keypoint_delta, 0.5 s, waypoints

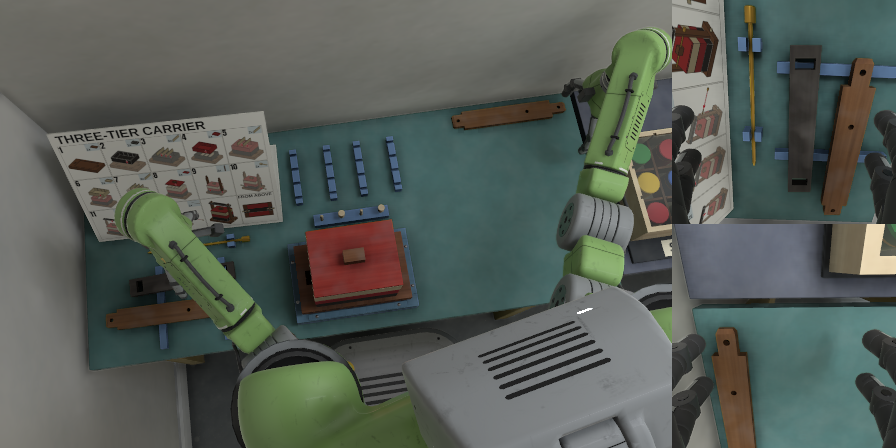R 507 1151 541, 0 100 -1, 16 0 -99, 115, tips 18 -65 147, 18 65 146, -18 65 146, -18 -66 146. L -289 1115 248, 0 100 0, 16 0 -99, 126, tips 18 74 147, 18 -74 147, -18 -74 147, -18 74 147. Base. Camera 1235, -1 96 26, 100 1 0

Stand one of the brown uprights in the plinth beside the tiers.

R499564521503499506500500497t500499500i500500500m500500500r500500500 L500500500i500500500m500500500 B500500500
